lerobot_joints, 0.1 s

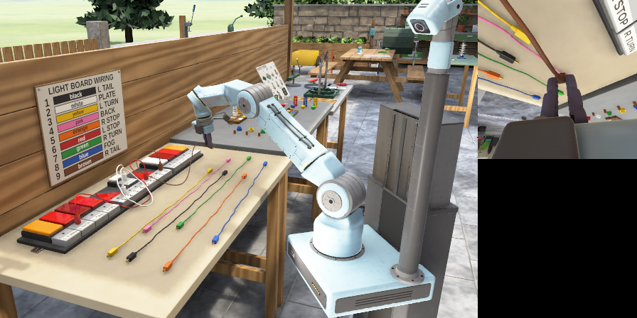R joints 54 49 -14 56 -27 91 -113, 350 -583 942, -18 -8 -98, 39 -92 0, 12. Torso joints 426. Base. Camera 631 1047 1460, -23 -91 -33, -97 24 0
{"j1.pos": 54.2, "j2.pos": 49.4, "j3.pos": -14.1, "j4.pos": 56.0, "j5.pos": -27.5, "j6.pos": 90.8, "j7.pos": -113.5, "grip.pos": 16, "t1.pos": 426.3, "forward.pos": 0.0, "left.pos": 0.0, "turn_left.pos": 0.0}

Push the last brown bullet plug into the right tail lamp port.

{"j1.pos": 56.0, "j2.pos": 48.2, "j3.pos": -12.5, "j4.pos": 54.9, "j5.pos": -21.1, "j6.pos": 93.8, "j7.pos": -107.2, "grip.pos": 0, "t1.pos": 426.2, "forward.pos": 0.0, "left.pos": -0.1, "turn_left.pos": 0.0}
